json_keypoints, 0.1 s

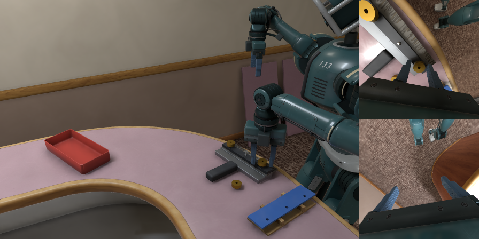R 304 -178 177, 0 0 -100, 0 100 0, 110. L 356 298 47, 0 0 -100, -96 28 0, 40. Base. Camera 541 1084 590, 6 -89 -45, -100 -5 -5
{"right": {"points": [304.4, -178.0, 297.2, 304.3, -242.9, 177.1, 304.4, -112.9, 177.2]}, "left": {"points": [355.3, 298.6, 167.1, 326.6, 306.8, 47.0, 384.4, 290.1, 47.1]}, "base": [0.0, 0.0, 0.000]}

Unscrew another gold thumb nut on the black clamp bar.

{"right": {"points": [304.4, -178.0, 297.1, 304.3, -242.9, 177.1, 304.4, -112.9, 177.2]}, "left": {"points": [355.7, 298.9, 166.9, 334.0, 319.2, 46.8, 377.6, 277.8, 47.0]}, "base": [-0.1, 0.1, 0.000]}
